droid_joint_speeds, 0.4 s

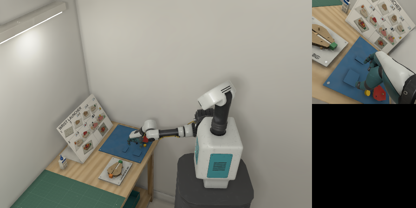R joints -11 40 98 20 -52 33, 406 -469 61, 1 0 -100, 94 -35 1, 45, tips 15 5 124, 15 88 126, 6 43 74, -10 40 66, -21 39 59. Torso joints 453. Base. Camera 251 935 1450, 1 -80 -59, -100 -2 1

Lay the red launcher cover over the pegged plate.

[-0.55, 0.68, -0.20, 0.43, 0.74, 0.25, 0.53, 0.000, 0.000, 0.000, 0.000, 0.000, 0.000, 0.000, 0.000, 0.000, 0.000, 0.000, 0.000, 0.000, 0.000, 0.000, 0.000, 0.000, 0.000, 0.000]
